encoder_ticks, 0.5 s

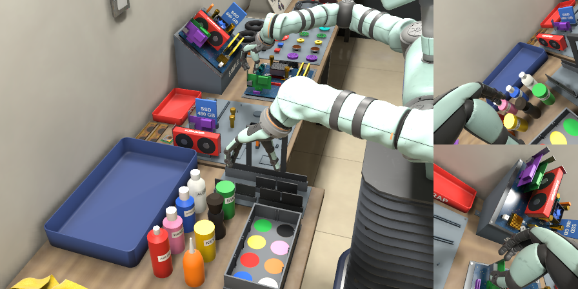R joints 86 63 -61 98 88 -109 118, 624 -247 113, 0 -1 -100, 87 -50 0, 26, tips 13 20 104, 20 59 105, 5 59 105. L joints 70 128 -47 123 -90 66 -173, 425 407 233, -6 0 -100, -100 -1 6, 81, tips 13 10 103, 18 -89 104, 3 -90 105. Torso joints 159. Base. Camera 216 1151 841, 30 -76 -58, -94 -34 -4
3023,2760,1351,3168,3050,805,3392,26,13,20,104,20,59,105,5,59,105,2840,3509,1519,3446,1023,2800,85,81,13,10,103,18,-89,104,3,-90,105,159,0,0,2048

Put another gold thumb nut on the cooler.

3013,2695,1384,3164,2995,920,3164,27,12,20,104,20,59,105,6,59,105,2840,3510,1518,3446,1023,2799,85,81,13,10,103,18,-89,104,3,-90,105,159,0,0,2048
